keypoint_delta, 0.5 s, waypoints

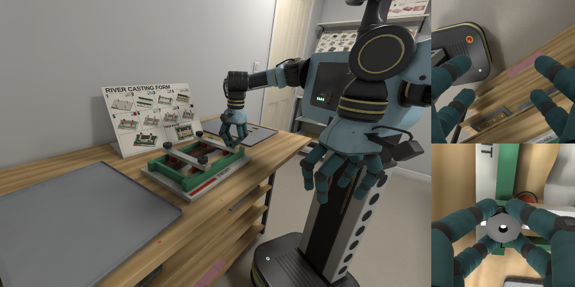R 75 278 670, 0 100 0, -85 0 53, 6, tips 19 -13 131, 19 10 130, -19 13 131, -19 -11 130. L 223 205 291, 0 100 0, -98 0 -17, 56, tips 19 36 131, 19 -36 131, -19 -36 131, -19 36 131. Base. Camera 376, 1 39 92, 100 -4 0

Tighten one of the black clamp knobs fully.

R499500501495501470507501528t500491500i500512501m500509500r500489501 L500500500495500499504500500i500500500m500500500r500500500
